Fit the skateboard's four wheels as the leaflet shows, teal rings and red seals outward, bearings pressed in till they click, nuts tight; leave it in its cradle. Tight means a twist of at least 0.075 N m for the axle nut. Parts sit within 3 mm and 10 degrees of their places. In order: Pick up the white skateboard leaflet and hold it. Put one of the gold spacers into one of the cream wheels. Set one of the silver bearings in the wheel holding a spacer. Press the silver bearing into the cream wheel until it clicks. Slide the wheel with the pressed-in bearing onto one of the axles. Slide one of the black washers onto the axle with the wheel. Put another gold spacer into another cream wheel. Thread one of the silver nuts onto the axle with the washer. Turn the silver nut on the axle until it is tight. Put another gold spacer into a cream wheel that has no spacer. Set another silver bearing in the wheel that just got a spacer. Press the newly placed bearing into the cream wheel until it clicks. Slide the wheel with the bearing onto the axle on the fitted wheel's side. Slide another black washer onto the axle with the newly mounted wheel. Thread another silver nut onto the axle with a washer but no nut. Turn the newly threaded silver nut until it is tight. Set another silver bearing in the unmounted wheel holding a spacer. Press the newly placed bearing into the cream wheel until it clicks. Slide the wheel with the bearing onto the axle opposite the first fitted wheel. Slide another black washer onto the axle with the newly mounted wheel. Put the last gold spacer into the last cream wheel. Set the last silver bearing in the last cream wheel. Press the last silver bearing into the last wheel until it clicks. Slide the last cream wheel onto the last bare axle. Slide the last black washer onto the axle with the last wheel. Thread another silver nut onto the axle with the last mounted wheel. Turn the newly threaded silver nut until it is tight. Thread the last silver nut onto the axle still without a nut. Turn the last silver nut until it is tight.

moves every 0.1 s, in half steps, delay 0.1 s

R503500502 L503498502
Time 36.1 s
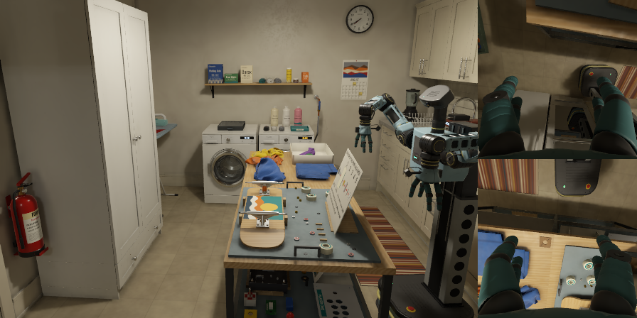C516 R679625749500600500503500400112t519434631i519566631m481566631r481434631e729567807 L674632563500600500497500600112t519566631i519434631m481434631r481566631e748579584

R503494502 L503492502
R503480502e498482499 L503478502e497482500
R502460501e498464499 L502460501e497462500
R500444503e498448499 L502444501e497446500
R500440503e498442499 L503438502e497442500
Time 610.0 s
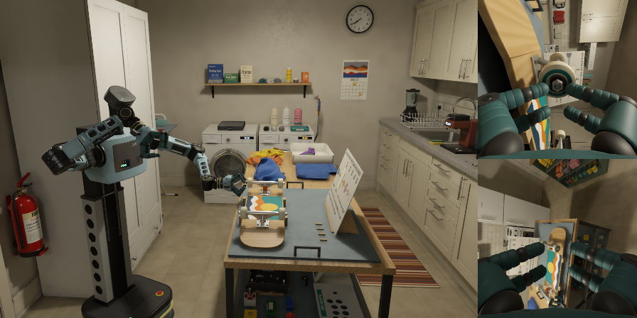C516 R422590590569561462433574496030t519477609i519523609m481523609r481477609e325592579 L510660700600501490502401515019t519517609i519482609m481483609r481517609e432637775

L501478513356500512500e486514512
L500482517356498512500e485514514
L500484520356498512500
L499490522357500513500
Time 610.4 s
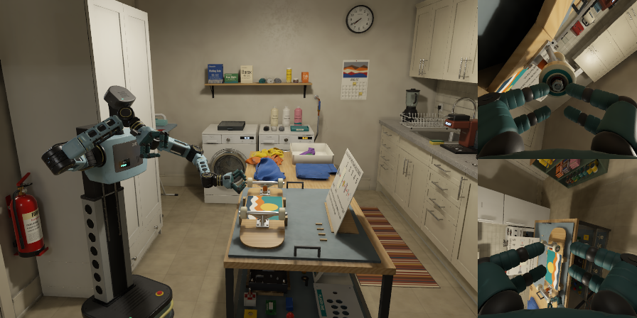C516 R422590590569561462433574496030t519477609i519523609m481523609r481477609e325592579 L510657702600500490508444582019t519517609i519483609m481483609r481517609e429639778

L501494523357500513500
L500498524359500511500
L500504524356500512500e477522511
L499508522356500512500e477524508
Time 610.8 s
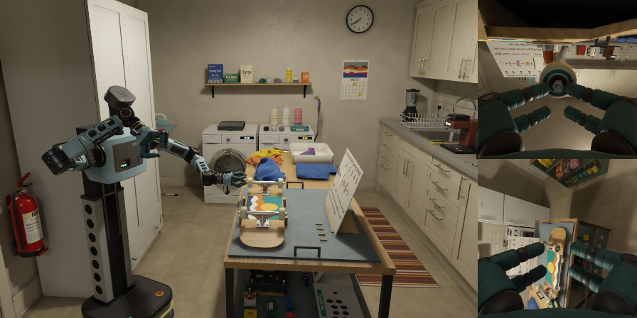C516 R422590590569561462433574496030t519477609i519523609m481523609r481477609e325592579 L511656705600501490510521597019t519517609i519483609m481483609r481517609e425643781

L500512520356500512500e476526505
L500516517357500513500e474532501
L498518513357498513500e474536496
L499520509365498513500
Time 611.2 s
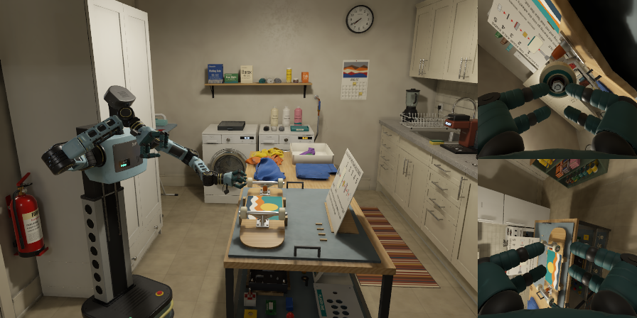C516 R422590590569561462433574496030t519477609i519523609m481523609r481477609e325592579 L511659708599500490505586551019t519517609i519483609m481483609r481517609e421647782

L498514506401498507500
hold
L497500500480500500500
hold
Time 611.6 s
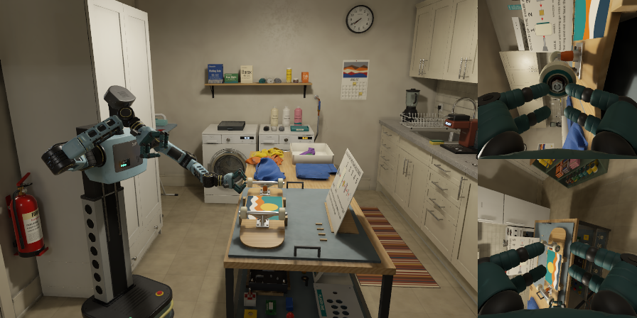C516 R422590590569561462433574496030t519477609i519523609m481523609r481477609e325592579 L511661709600500491500600501019t519517609i519483609m481483609r481517609e418651781

hold
hold
Lt500495500i500505500m500504500r500495500
hold
L499500502t500495500m500504500
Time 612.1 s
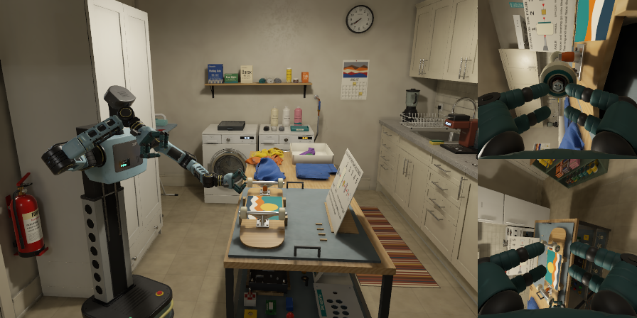C516 R422590590569561462433574496030t519477609i519523609m481523609r481477609e325592579 L511661709600500490500600500017t519517609i519483609m481484609r481517609e418651781

Lt500495500i500505500m500504500r500495500
Lt500495500i500505500m500504500r500495500
Lt500495500m500504500r500495500
Lt500501500i500499500m500504500r500495500
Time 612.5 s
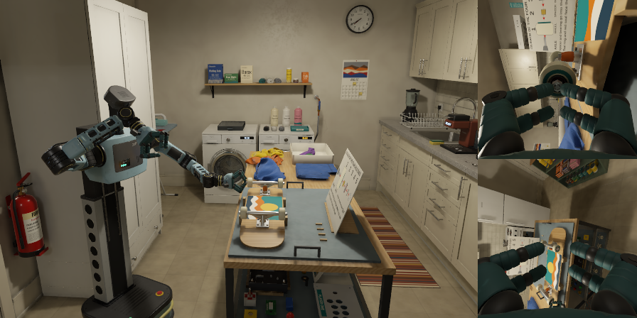C516 R422590590569561462433574496030t519477609i519523609m481523609r481477609e325592579 L511661709600500490500600500004t519510609i519489609m481489609r481510609e418651781

Li500499500m500504500r500495500
Lm500504501
Lt500499499i500502499m500501499r500499499
Lt500496498i500504498m500503497r500497497
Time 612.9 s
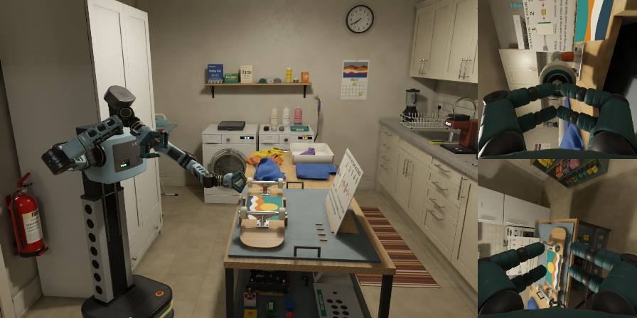C516 R422590590569561462433574496030t519477609i519523609m481523609r481477609e325592579 L511661709600500490500600500005t519510609i519490608m481492609r481506609e418651781

hold
L499496502514500498500i500504498
L500492500541500495500m500503498
L500486497577500492500t500496498i500505497m500504497r500496497
L499480494613500490500i500506497
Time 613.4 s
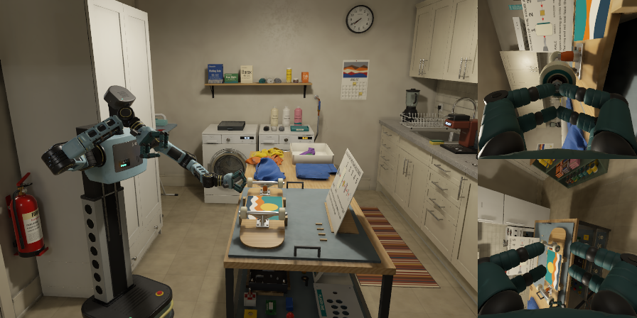C516 R422590590569561462433574496030t519477609i519523609m481523609r481477609e325592579 L511660709600500490501599512004t519510608i519490608m481493608r481506608e419650781

L498478489637500488500i500507496m500505497r500495496e532462501
L499480484650500487500e534460497
L498482482653500487500t500495497i500508495m500506496r500494496
L498488479654500485500t500494496i500508494r500493495
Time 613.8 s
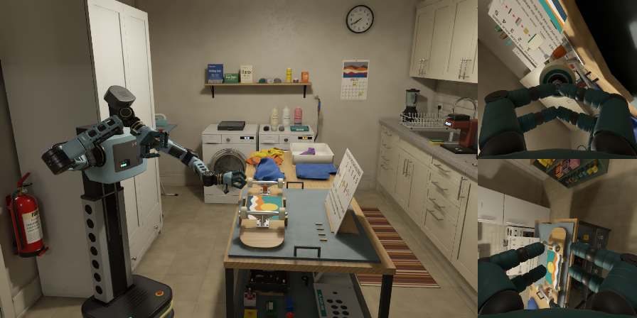C516 R422590590569561462433574496030t519477609i519523609m481523609r481477609e325592579 L511657708600500490507564576003t519510609i519490609m481494608r481505608e424644781

L498492476654500485500i500509494m500507495
L498498476655500486500t500493495i500510493r500492494
L498502476655500486500m500508494e526478477
L498508476655500486500e526478477
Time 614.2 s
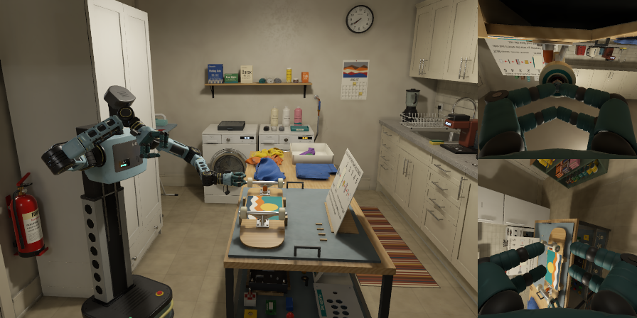C516 R422590590569561462433574496030t519477609i519523609m481523609r481477609e325592579 L510656704600500490510493599003t519510609i519490609m481494608r481505608e427641779

L498512479654500485500e524478478
L499516484653500487500e521482478
L499520487653500487500e520482480
L500522493653500487500e517480483
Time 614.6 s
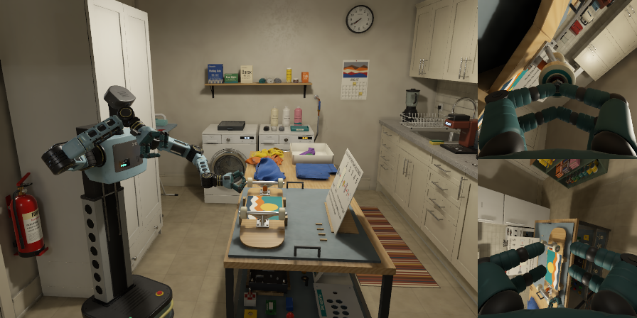C516 R422590590569561462433574496030t519477609i519523609m481523609r481477609e325591579 L510658701600500491506419558003t519510609i519490609m481494607r481505608e431638776

L500524497655502486500
L500524503655502486500
L501522508654500488500
L501520513653500487500
